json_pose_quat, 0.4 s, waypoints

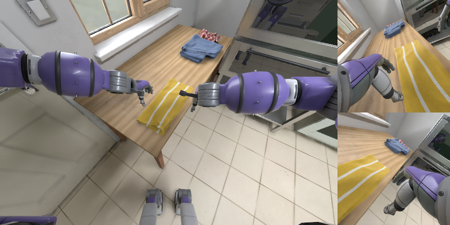R 487 -132 896, 7 9 -99, 93 -35 3, 75, tips 15 2 124, 21 92 126, 4 92 125, -12 92 122. L 525 115 890, -1 -9 -100, -95 31 -2, 73, tips 15 -3 124, 21 -91 126, 3 -91 126, -13 -91 122. Base. Head 0 57. Camera 134 0 1352, 54 0 -84, 0 -100 0
{"right": {"position": [0.487, -0.132, 0.896], "rotation": [0.017, -0.821, -0.568, -0.053], "gripper": 0.075, "thumb": [0.015, 0.002, 0.124], "index": [0.021, 0.092, 0.126], "middle": [0.004, 0.092, 0.125], "ring": [-0.012, 0.092, 0.122]}, "left": {"position": [0.525, 0.115, 0.890], "rotation": [0.028, 0.585, -0.810, 0.034], "gripper": 0.073, "thumb": [0.015, -0.003, 0.124], "index": [0.021, -0.091, 0.126], "middle": [0.003, -0.091, 0.126], "ring": [-0.013, -0.091, 0.122]}, "base": [0.000, 0.000, 0.000], "head": [0.001, 0.999]}

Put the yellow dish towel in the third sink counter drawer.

{"right": {"position": [0.505, -0.099, 0.889], "rotation": [0.027, -0.828, -0.557, -0.059], "gripper": 0.081, "thumb": [0.015, -0.001, 0.125], "index": [0.021, 0.095, 0.126], "middle": [0.004, 0.095, 0.125], "ring": [-0.012, 0.096, 0.122]}, "left": {"position": [0.556, 0.090, 0.883], "rotation": [0.045, 0.517, -0.854, 0.036], "gripper": 0.081, "thumb": [0.015, 0.001, 0.124], "index": [0.021, -0.096, 0.126], "middle": [0.004, -0.096, 0.126], "ring": [-0.013, -0.096, 0.122]}}
